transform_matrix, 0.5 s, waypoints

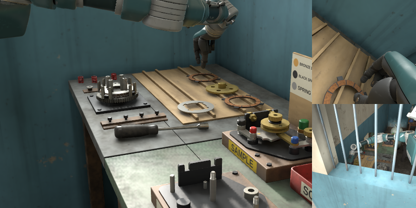R 657 -64 59, 4 14 -99, 24 96 14, 11, tips 15 28 124, 15 65 125, 6 43 74, -10 40 66, -21 39 60. Base. Camera -208 -1208 411, 49 81 -33, 85 -52 -3
matrix: -0.969 0.243 0.040 0.657 0.246 0.959 0.138 -0.064 -0.005 0.144 -0.990 0.059; gripper: 0.011; thumb: 0.015 0.028 0.124; index: 0.015 0.065 0.125; middle: 0.006 0.043 0.074; ring: -0.010 0.040 0.066; little: -0.021 0.039 0.060
base: 0.000 0.000 0.000

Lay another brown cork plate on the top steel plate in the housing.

matrix: -0.962 0.269 0.042 0.664 0.272 0.954 0.129 -0.045 -0.005 0.135 -0.991 0.029; gripper: 0.012
